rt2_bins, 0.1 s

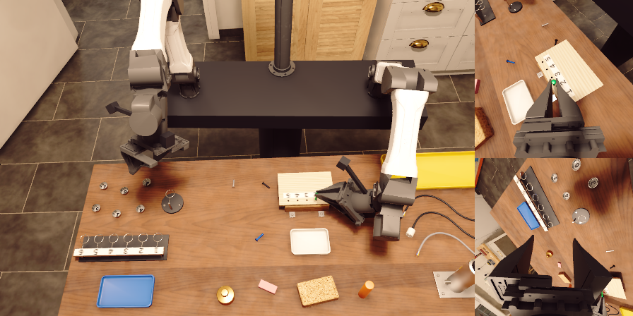R 440 -339 211, 44 -11 -89, -75 51 -43, 75. L 443 99 81, -24 -70 -67, -92 38 -6, 8. Camera 937 -18 1008, -54 -10 -83, -6 100 -7

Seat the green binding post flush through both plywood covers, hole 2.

0 128 128 128 128 128 128 2 128 128 127 128 130 129 255
